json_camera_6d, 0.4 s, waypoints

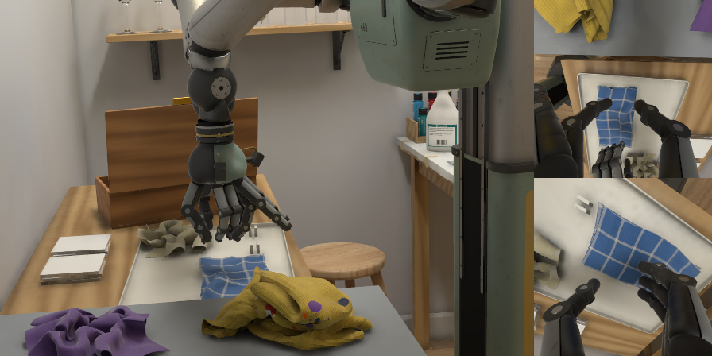R -85 90 1552, 4 98 21, 59 15 -79, 56, tips 0 -43 145, 23 29 147, 0 31 147, -23 29 147. L -72 86 1356, 5 98 21, -100 6 -3, 31, tips 0 25 145, 23 -103 129, 0 -23 146, -23 -102 130. Base. Camera 511, -5 -98 -22
{"right": {"position": [-0.085, 0.090, 1.552], "rotation": [0.805, -0.159, 0.571, 0.592, 0.148, -0.792], "gripper": 0.056, "thumb": [0.000, -0.043, 0.145], "index": [0.023, 0.029, 0.147], "middle": [0.000, 0.031, 0.147], "ring": [-0.023, 0.029, 0.147]}, "left": {"position": [-0.072, 0.086, 1.356], "rotation": [0.044, 0.210, -0.977, -0.998, 0.060, -0.032], "gripper": 0.031, "thumb": [0.000, 0.025, 0.145], "index": [0.023, -0.103, 0.129], "middle": [0.000, -0.023, 0.146], "ring": [-0.023, -0.102, 0.130]}, "base": [0.000, 0.000, 0.000]}

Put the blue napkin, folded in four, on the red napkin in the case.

{"right": {"position": [-0.074, 0.100, 1.534], "rotation": [0.944, -0.105, 0.312, 0.327, 0.189, -0.926], "gripper": 0.037, "thumb": [0.000, -0.029, 0.145], "index": [0.023, 0.025, 0.146], "middle": [0.000, 0.026, 0.146], "ring": [-0.023, 0.025, 0.146]}, "left": {"position": [-0.065, 0.080, 1.352], "rotation": [0.044, 0.209, -0.977, -0.998, 0.063, -0.032], "gripper": 0.031, "thumb": [0.000, 0.026, 0.145], "index": [0.023, -0.103, 0.129], "middle": [0.000, -0.023, 0.147], "ring": [-0.023, -0.103, 0.128]}, "base": [0.000, 0.000, 0.000]}
